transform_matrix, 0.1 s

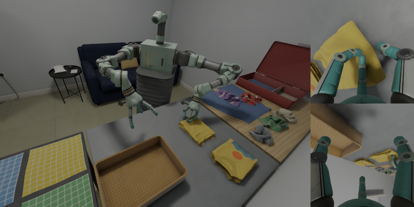R 611 67 985, 8 52 -85, -88 43 18, 142, tips 0 -82 147, 71 41 147, -71 41 146. L 378 345 828, 40 -13 -91, -70 -68 -21, 27, tips 0 45 147, 8 -5 146, -8 -5 147. Base. Camera 1117 225 1492, -78 -15 -61, -25 96 8
right matrix: -0.460 -0.884 0.079 0.611 -0.736 0.429 0.524 0.067 -0.497 0.183 -0.848 0.985; gripper: 0.142; thumb: 0.000 -0.082 0.147; index: 0.071 0.041 0.147; middle: -0.071 0.041 0.146
left matrix: 0.589 -0.700 0.403 0.378 -0.718 -0.683 -0.135 0.345 0.370 -0.210 -0.905 0.828; gripper: 0.027; thumb: 0.000 0.045 0.147; index: 0.008 -0.005 0.146; middle: -0.008 -0.005 0.147
base: 0.000 0.000 0.000

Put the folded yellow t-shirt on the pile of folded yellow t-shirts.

right index: 0.071 0.040 0.147; middle: -0.070 0.041 0.147
left matrix: 0.590 -0.699 0.403 0.378 -0.717 -0.683 -0.136 0.345 0.370 -0.209 -0.905 0.825; index: 0.008 -0.005 0.147; middle: -0.009 -0.004 0.147
